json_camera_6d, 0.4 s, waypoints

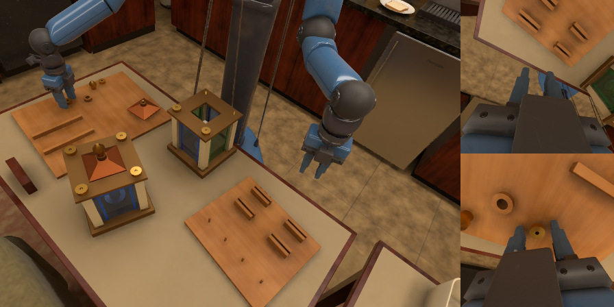R -579 -190 1012, -14 62 77, -16 75 -64, 44. L 202 39 710, -13 63 77, -92 -36 14, 28. Base. Camera 765, 13 -62 -77
{"right": {"position": [-0.579, -0.190, 1.012], "rotation": [0.977, 0.212, 0.002, -0.162, 0.753, -0.637], "gripper": 0.044}, "left": {"position": [0.202, 0.039, 0.710], "rotation": [-0.365, 0.690, -0.625, -0.921, -0.364, 0.136], "gripper": 0.028}, "base": [0.000, 0.000, 0.000]}

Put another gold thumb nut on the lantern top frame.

{"right": {"position": [-0.579, -0.190, 1.012], "rotation": [0.977, 0.212, 0.002, -0.162, 0.753, -0.638], "gripper": 0.000}, "left": {"position": [0.202, 0.039, 0.710], "rotation": [-0.365, 0.690, -0.625, -0.921, -0.364, 0.136], "gripper": 0.028}, "base": [0.000, 0.000, 0.000]}
